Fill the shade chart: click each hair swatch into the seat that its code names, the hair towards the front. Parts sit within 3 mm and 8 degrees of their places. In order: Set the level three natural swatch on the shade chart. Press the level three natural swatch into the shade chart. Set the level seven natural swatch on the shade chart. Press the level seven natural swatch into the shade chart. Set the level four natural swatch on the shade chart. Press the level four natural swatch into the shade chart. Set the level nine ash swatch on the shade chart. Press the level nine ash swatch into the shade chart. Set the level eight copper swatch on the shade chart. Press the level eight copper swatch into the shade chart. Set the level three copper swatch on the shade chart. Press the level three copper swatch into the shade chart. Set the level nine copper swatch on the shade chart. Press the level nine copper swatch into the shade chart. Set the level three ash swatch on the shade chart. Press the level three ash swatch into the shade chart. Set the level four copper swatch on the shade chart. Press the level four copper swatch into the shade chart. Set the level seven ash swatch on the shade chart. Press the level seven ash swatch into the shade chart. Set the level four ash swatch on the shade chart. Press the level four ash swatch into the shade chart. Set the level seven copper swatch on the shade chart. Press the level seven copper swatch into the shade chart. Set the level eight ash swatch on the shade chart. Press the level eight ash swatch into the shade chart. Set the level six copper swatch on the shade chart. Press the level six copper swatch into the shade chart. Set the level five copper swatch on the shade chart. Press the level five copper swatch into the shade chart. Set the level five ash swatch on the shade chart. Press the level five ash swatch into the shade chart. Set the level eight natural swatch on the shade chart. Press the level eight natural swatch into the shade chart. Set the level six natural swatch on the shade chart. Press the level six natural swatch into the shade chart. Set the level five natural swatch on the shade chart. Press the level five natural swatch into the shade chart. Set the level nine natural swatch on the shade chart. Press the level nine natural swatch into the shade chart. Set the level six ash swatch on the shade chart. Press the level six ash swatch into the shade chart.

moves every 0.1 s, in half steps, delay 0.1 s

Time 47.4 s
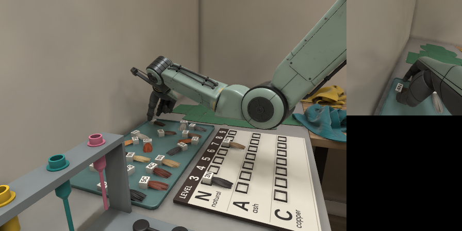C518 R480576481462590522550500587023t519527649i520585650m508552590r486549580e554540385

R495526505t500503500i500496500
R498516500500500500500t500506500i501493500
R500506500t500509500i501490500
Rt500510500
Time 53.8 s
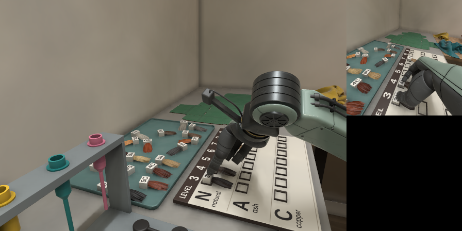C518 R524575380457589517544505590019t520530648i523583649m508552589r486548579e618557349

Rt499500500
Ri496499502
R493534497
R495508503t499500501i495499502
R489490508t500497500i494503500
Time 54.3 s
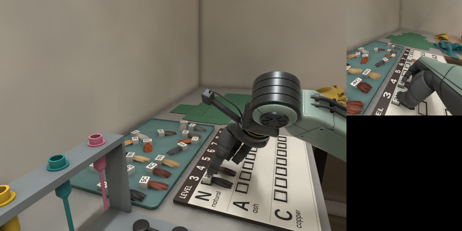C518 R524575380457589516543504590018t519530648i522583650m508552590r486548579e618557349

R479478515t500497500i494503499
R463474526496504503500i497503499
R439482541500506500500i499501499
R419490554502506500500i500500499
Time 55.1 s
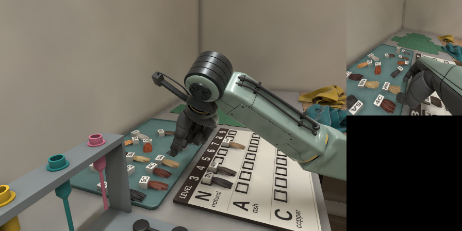C518 R501570397459590515548507588023t519527648i520585650m508552590r486548579e589558348

R432498586504506499500
R440500592506506499500
R446502595506506499500
R451504596504506501500
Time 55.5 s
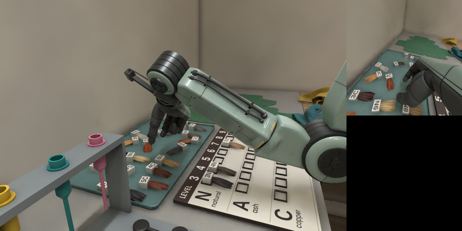C518 R486570416462590519552504585023t519527648i520585650m508552590r486548579e571554355

R449506597504506501500
R446508593504506499500
R444510583504506499500
R449516568504504499500
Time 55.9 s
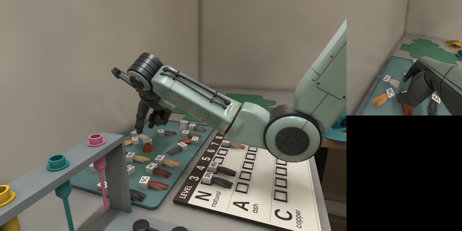C518 R475571437463590522556502583023t519527648i520585650m508552590r486548579e557547365

R463524547504502499500
R479522527
R492512510
hold
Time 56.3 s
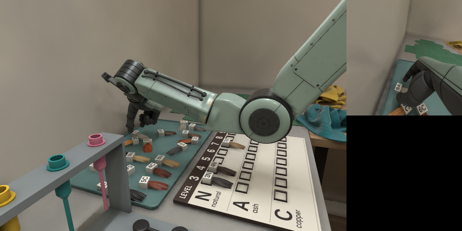C518 R466575449465590525557500582023t519527648i520585650m508552590r486548579e549541371

hold
hold
R495506507500502500500
R491514516
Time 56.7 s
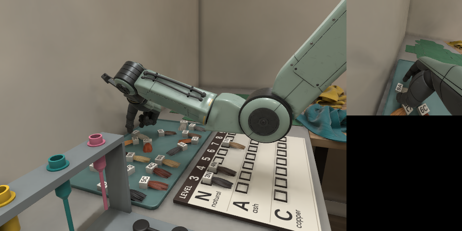C518 R466575449464590525557500582023t519527648i520585650m508552590r486548579e549541371

R493522514
R497526507t500501500i500498500
R498516500t501505500i501495500
R500506500t500508500i501492500
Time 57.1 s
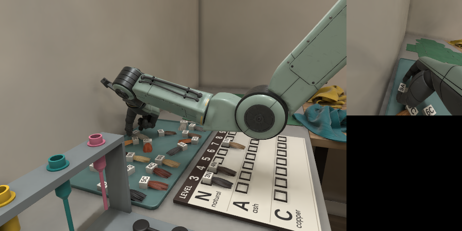C518 R465580452465590525558500581023t519527648i520585650m508552590r486548579e547540372

Rt500510500i501489500
Rt500501500i500498500
Rt501505498i501494498m500500498r500500498
Rt501512497i502488496m500499496r500500496
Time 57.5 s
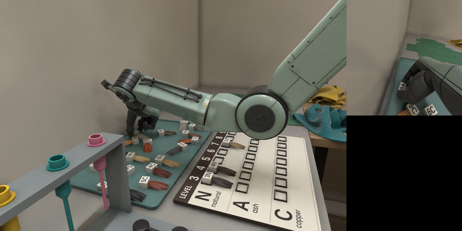C518 R465580452465590525558500581012t519534649i520578651m508552590r486548579e547540372

R500498498t501516496i502485496
R500478500m500500496r500500496
R504458501t501515496i502485496m500500496r500500497
R524444505502498500500t502515496m500500496r500500497
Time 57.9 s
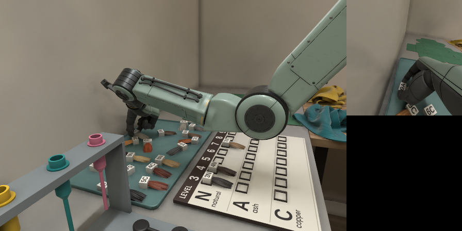C518 R465579452465590525558500581010t519535648i521577650m508552586r486548575e547540372

R547444509500496500500m500500496r500501497
R570462514500494500500
R583482517500494500500m500500496r500501497
R574494513500496500500
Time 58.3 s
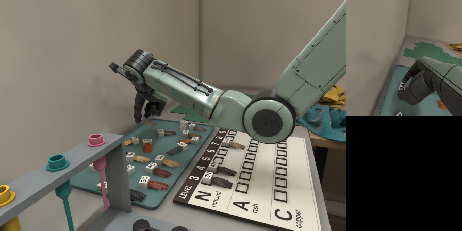C518 R474568453464590525556500583010t519535648i521576650m508552581r486549571e553544372

R555496511500496500500m500500497r500501497
R530500506
Rm500501498r500501498
hold
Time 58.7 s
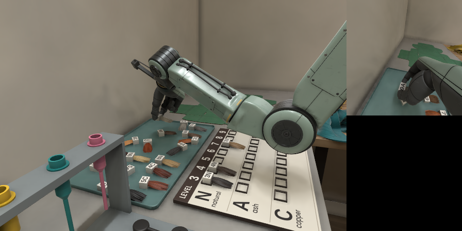C518 R487567456463590523553500585010t519535648i521576650m509552577r486550568e562548371

hold
hold
B492500500
B479500499
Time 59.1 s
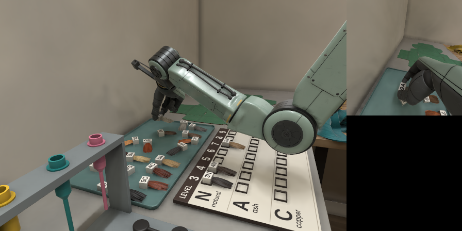C518 R487567456463590523553500585011t519535648i521576650m509553576r486551567e562548371

B466500499
B456500500
B451500500
B452500500
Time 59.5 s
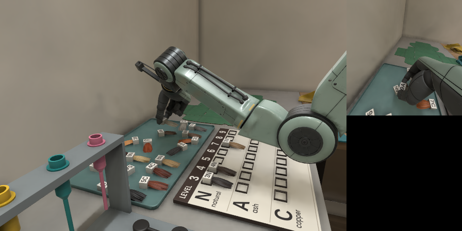C518 R492567443463590523553500585011t519535648i521576650m509553576r486551567e568548359

B458500499
B467500500
B480500500
B493500498
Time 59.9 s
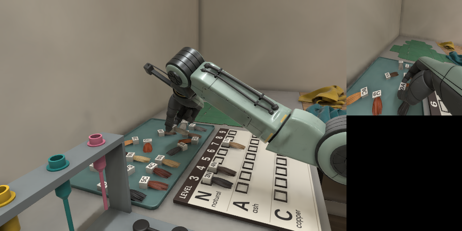C518 R500567426463590524553500585011t519535648i521576650m509553576r486551567e575548341

B500500490
B501500482
B501500482
hold
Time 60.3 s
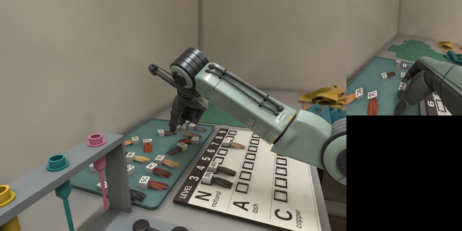C518 R503567428464590525556500583011t519535648i521576650m509553576r486551567e577548341

hold
hold
hold
hold
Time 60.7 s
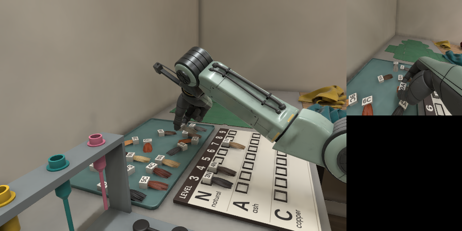C518 R506567430464590525557500582011t519535648i521576650m509553576r486551567e577548342

hold
R523498501500498500500
R546498507500496500500
R571500510500494500500
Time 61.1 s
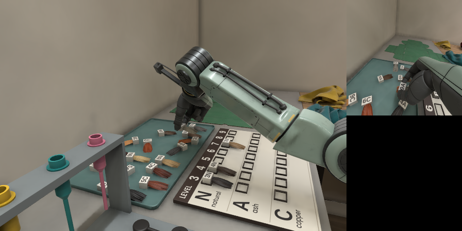C518 R507567430464590525556500583011t519535648i521576650m509553576r486551567e579549341

R588500512500492500500
R599502514500492500500
R605502513500492500500
R605502513500492500500
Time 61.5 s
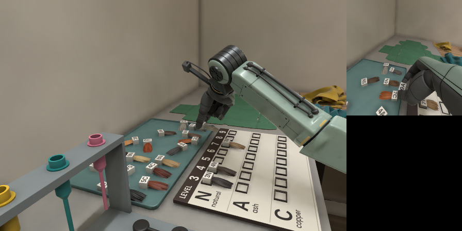C518 R526567432463590523552500586011t519535648i521576650m509553576r486551567e591554338

R605502515500492500500
R605504515500492500500
R605506513500492500500
R599510512500492500500
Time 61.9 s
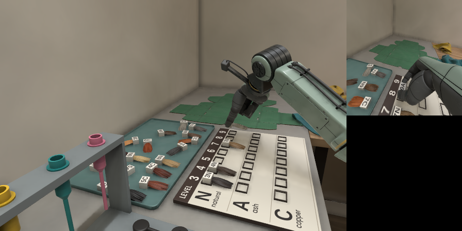C518 R549567435461590520546501589011t519535648i521576650m509553576r486551567e604557331

R588514512502494500500
R565522509502496498500
R540526504500498498500
R517518503
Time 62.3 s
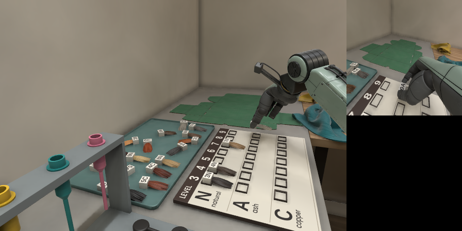C518 R568571438460590518541500591011t519535648i521576650m509553576r486551567e610558325

R504506501500500500500
hold
hold
R498512500502502498500
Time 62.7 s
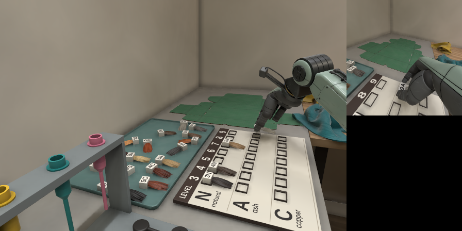C518 R570573438459590517540501591011t519535648i521576650m509553576r486551567e611558324

R496522501502504498500
R498522500
R500518500500502500500
R500518500
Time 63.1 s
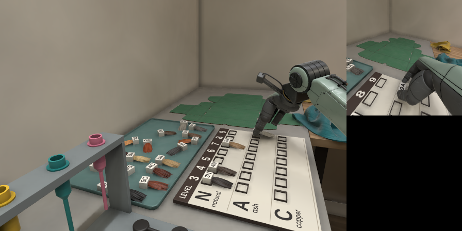C518 R570577438461590519542499591011t519535648i521576650m509553576r486551567e611558323

R500518500t502512497i502489497m500501500r500501500
R500506500t501504499i501496499
R500500500t499500500i500501500m500499500r500499500
Rt499499500m500499500r500499500
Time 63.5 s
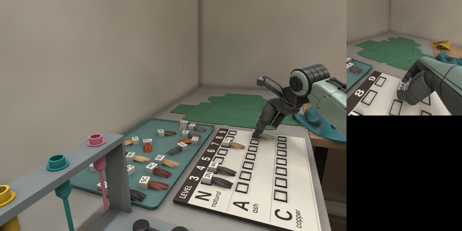C518 R570578438461590519542499591012t520534648i521577650m509554576r486552567e612558322

R500500500i499501500
Rt500499500
Rt500497500i500503500
Ri500503500
hold
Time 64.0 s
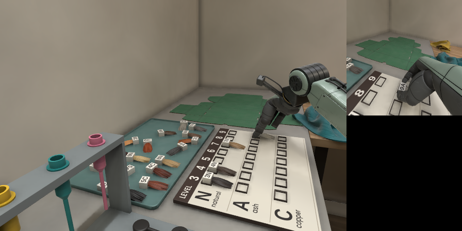C518 R570578438461590519542500591015t519532648i520579650m509553576r486550567e611558322

Rm500500506r500499505
R500496500m500500507r500499506
R500480500m500500507r500499506
R499466496498500500500m499500507r500499507
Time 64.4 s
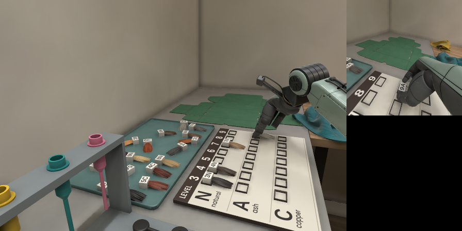C518 R570578438461590519542500591018t519530648i520582650m509552581r486549571e611558322

R496474480487500505500m499500506r500499506
R493492465476500511500i499501500m500499504r500499505
R494508473481500508500m500500503
R497524486r500500501
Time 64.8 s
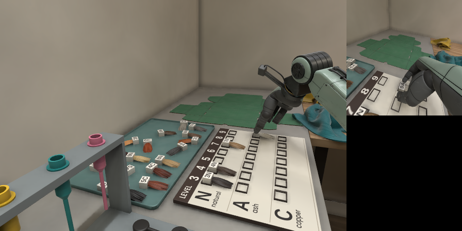C518 R569573434457590511543510590018t519530648i520582650m508552588r486548579e611558325

R498544490
R497564484
R494566483i499501501
hold
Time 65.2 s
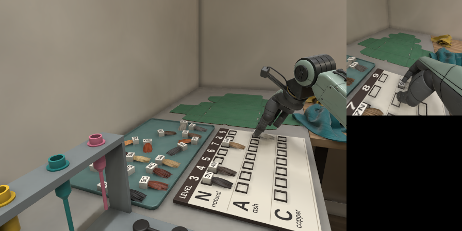C518 R569575432456589513543508590017t519530648i522581649m508552589r486548579e612558322

Ri497502501
R491562486484498499500i497503502
R491556488i496503502
R492526493i496503502
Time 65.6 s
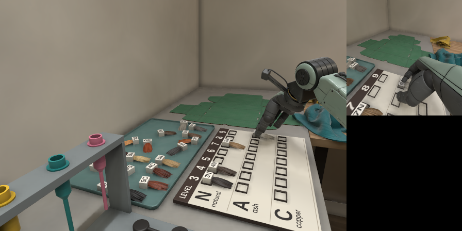C518 R569575432456589515543506590017t519530648i522581649m508552589r486548580e612558321

R492494502t500497500i495506502
R482480502487490499500i494505501
R466472495494482499500i496505500
R441476484498474498500i499500499
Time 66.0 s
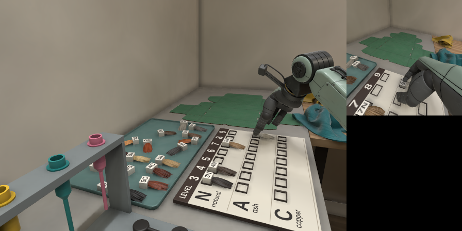C518 R567573432457590508540511591022t519528648i519587651m508552589r486548580e610558325

R422486479500468498500i500498498
R410496478502464498500i500497499
R408498478502464498500
R407498476502464498500i500499500
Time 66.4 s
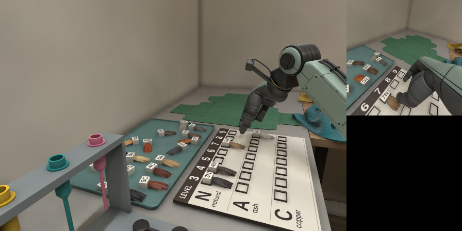C518 R551570427458591498518510598023t519527648i519586650m508552589r486548580e607557330

R407498475502464498500
R405500475504464497500
R405500475504464499500
R407500475502464500500
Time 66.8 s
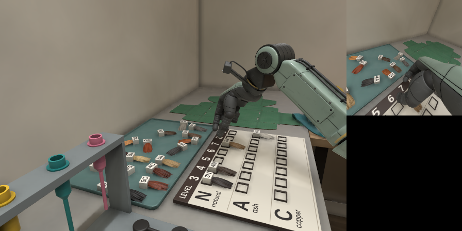C518 R531569422463592489492508599022t519527648i520585650m508552589r486548580e601556335

R407500476504464499500
R407500476504466499500
R407500475504466499500
R405500475504464499500
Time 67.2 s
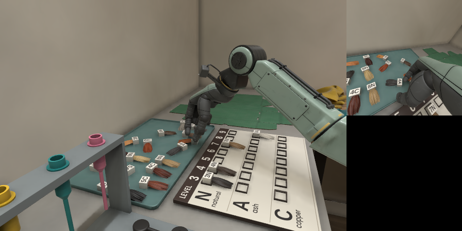C518 R510569416468593482465507594022t519527648i520585650m508552589r486548580e593553340

R405502475504464501500
R407502476504464501500
R407500476504466501500
R407500475504466501500
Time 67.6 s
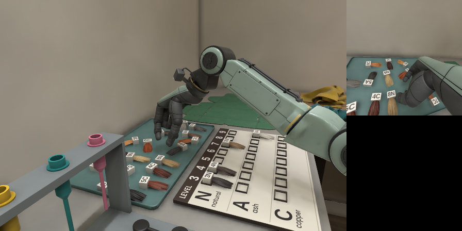C518 R490570410476594477441505580022t519527648i520585650m508552589r486548580e583549346

R407502475504464501500
R407504476505464503500
R407506476505466503500
R407508476505466503500
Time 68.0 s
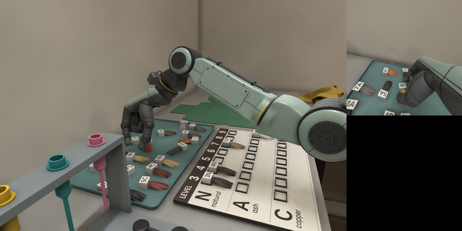C518 R469570404483595473421503561022t519527648i520585650m508552589r486548580e570541352

R412510478505468503500
R431518482503474504500
R455522489502482502500
R479514496502492502500
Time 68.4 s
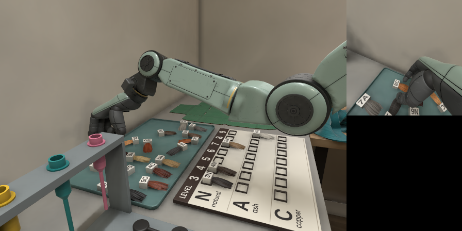C518 R451573399489595472409501541022t519527648i520585650m508552589r486548580e557531357

R496504499
hold
hold
hold
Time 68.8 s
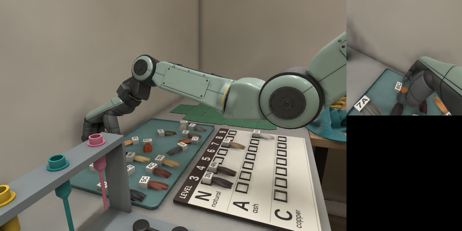C518 R448575398489596473407500537022t519527648i520585650m508552589r486548580e555529358

hold
R500500502
R501500504
hold
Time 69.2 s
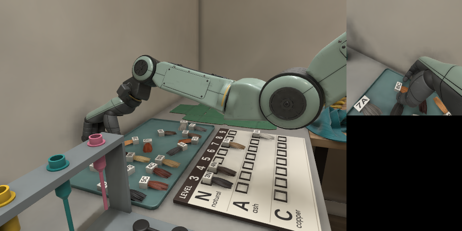C518 R448575398489596473407500537022t519527648i520585650m508552589r486548580e555529358

hold
hold
R488508490500496500500
R480514482500492500500
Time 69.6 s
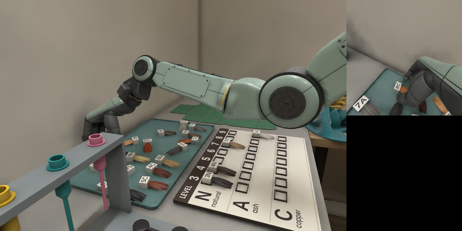C518 R448575398489596473407500537022t519527648i520585650m508552589r486548580e555529358

R483522487
R493524495t500501500i500498500
R500518498t500504500i500495500
Rt500508500i501492500
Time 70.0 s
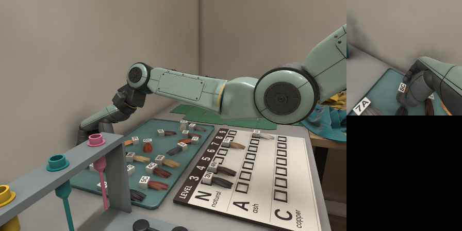C518 R445580396490596472406500534022t519528648i520584650m508552589r486548580e552527358

R500502500t500510500i501490500
Rt501500500i500498500
Rt501504499i501494499m500500499r500500499
Rt501511497i502489496m500500496r500500496
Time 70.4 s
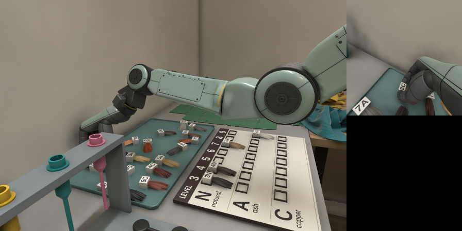C518 R445580396490596472406500534013t519533649i520578650m508552589r486548580e552527358

R500496500t501516496i502485496
R500478500m500500496r500500496
R504460499500502500500t501516496i502486496m500500496r500500497
R521452504500512500500m500500496r500500497
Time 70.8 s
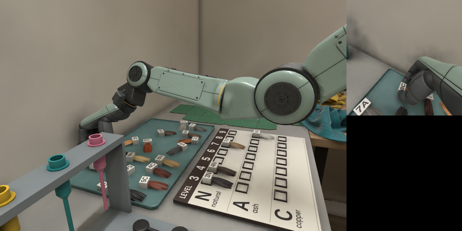C518 R445577396490596472406500534011t519534648i521576650m508552585r486548575e552527358

R540454506500520500500t502516496m500500496r500501497
R559462508500524500500m500500496r500501497
R578478512500528500500
R593490515498530500500m500500496r500501497
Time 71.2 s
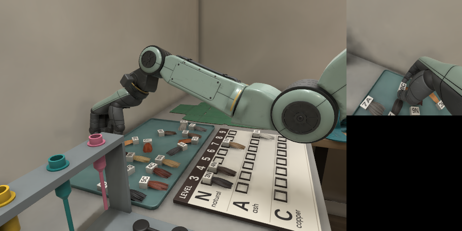C518 R455568397485596475413499549011t519535648i521576650m508552580r486549571e559534354

R601496516498532498500
R608498516500534498500
R608500516500536498500m500502498r500501498
R608500516500536498500
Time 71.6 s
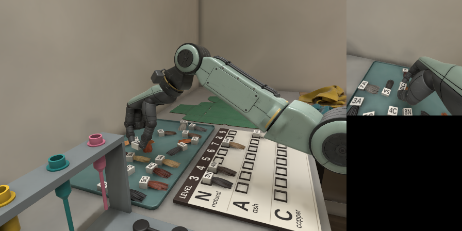C518 R477567401479595479428499569011t519535648i521576650m508552577r486550569e575546347

R608500518500534498500
R608502518500534498500
R608502516500534498500
R608502516500534498500
